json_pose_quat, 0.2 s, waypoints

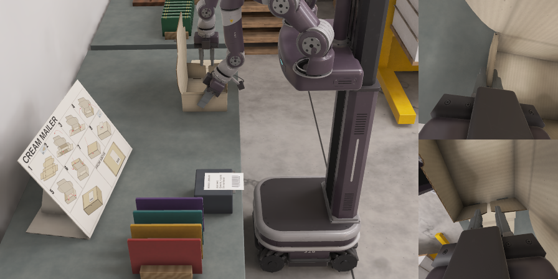R 422 -146 80, 1 0 -100, 100 -4 1, 31. L 439 93 39, 56 0 -83, -2 -100 -2, 13. Base. Camera 358 1808 1103, 3 -81 -58, -100 -1 -3
{"right": {"position": [0.422, -0.146, 0.080], "rotation": [0.003, 0.720, 0.694, 0.002], "gripper": 0.031}, "left": {"position": [0.439, 0.093, 0.039], "rotation": [0.005, -0.957, 0.015, -0.291], "gripper": 0.013}, "base": [0.000, 0.000, 0.000]}

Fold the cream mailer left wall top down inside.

{"right": {"position": [0.419, -0.147, 0.071], "rotation": [-0.001, 0.720, 0.694, -0.002], "gripper": 0.035}, "left": {"position": [0.439, 0.094, 0.028], "rotation": [0.014, -0.957, 0.015, -0.290], "gripper": 0.000}}
